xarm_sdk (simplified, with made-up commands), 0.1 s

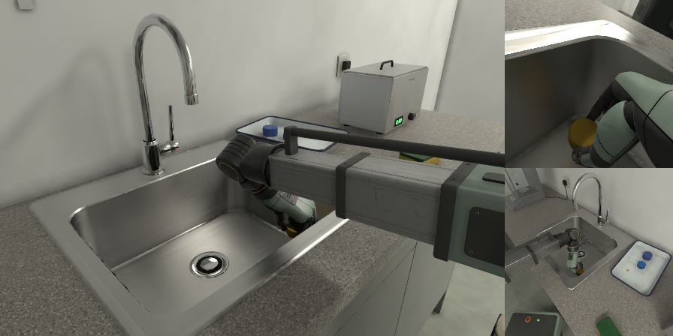R 381 -466 822, -7 -29 -96, -95 31 -3, 23, tips 15 20 124, 15 71 125, 7 45 65, -10 42 58. Camera 473 179 1274, 1 -91 -42, -100 -1 -1
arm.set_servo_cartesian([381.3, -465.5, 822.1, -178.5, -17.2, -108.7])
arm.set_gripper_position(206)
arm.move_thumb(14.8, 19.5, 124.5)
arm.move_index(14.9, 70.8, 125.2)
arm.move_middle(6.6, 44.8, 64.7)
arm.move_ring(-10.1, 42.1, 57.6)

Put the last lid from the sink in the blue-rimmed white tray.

arm.set_servo_cartesian([380.4, -475.5, 879.3, -174.9, -16.5, -107.1])
arm.set_gripper_position(71)
arm.move_thumb(15.5, 27.9, 123.3)
arm.move_index(15.8, 62.7, 124.3)
arm.move_ring(-10.1, 41.4, 58.1)
